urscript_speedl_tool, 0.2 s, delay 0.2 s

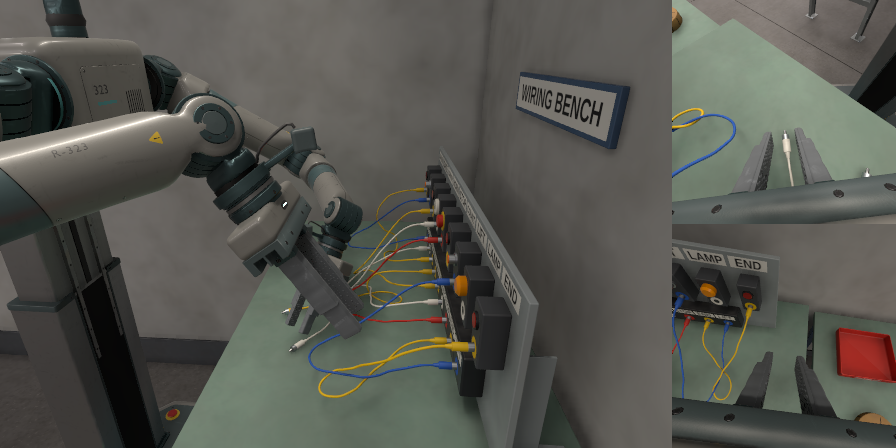R 6 286 408, 57 82 -6, -11 0 -99, 35. L -101 544 743, -41 81 -43, -72 0 69, 34. Base. Camera 607, -1 38 92, 100 3 0

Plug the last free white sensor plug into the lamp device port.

speedl(in_tool([0.000, 0.000, 0.000, 0.00, 0.00, 0.00]), a=5) # right
rq_move(186) # right
speedl(in_tool([-0.058, 0.001, 0.077, 0.00, 0.00, 0.00]), a=5) # left
rq_move(187) # left
set_base([0.000, 0.000, 0.00])
